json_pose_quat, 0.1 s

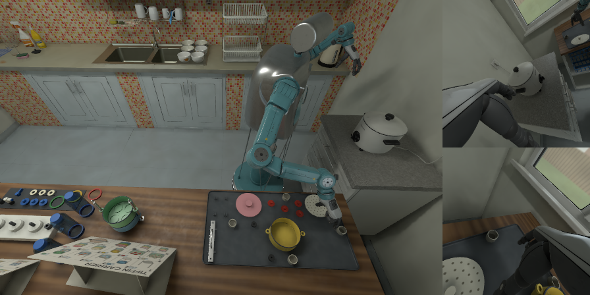R 391 -509 105, -1 9 -100, 73 -68 -7, 71, tips 15 -12 123, 16 105 124, 6 44 74. L 319 340 401, 0 0 -100, -88 48 0, 96, tips 15 12 123, 21 -106 124, 4 -106 125. Base. Camera 116 -1049 991, -28 61 -74, 91 42 0
{"right": {"position": [0.391, -0.509, 0.105], "rotation": [0.045, -0.918, -0.395, -0.015], "gripper": 0.071, "thumb": [0.015, -0.012, 0.123], "index": [0.016, 0.105, 0.124], "middle": [0.006, 0.044, 0.074]}, "left": {"position": [0.319, 0.340, 0.401], "rotation": [0.000, 0.511, -0.860, -0.001], "gripper": 0.096, "thumb": [0.015, 0.012, 0.123], "index": [0.021, -0.106, 0.124], "middle": [0.004, -0.106, 0.125]}, "base": [0.000, 0.000, 0.000]}

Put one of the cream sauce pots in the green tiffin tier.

{"right": {"position": [0.401, -0.508, 0.100], "rotation": [0.043, -0.921, -0.387, -0.021], "gripper": 0.063, "thumb": [0.015, -0.004, 0.125], "index": [0.015, 0.095, 0.126], "middle": [0.006, 0.044, 0.075]}}
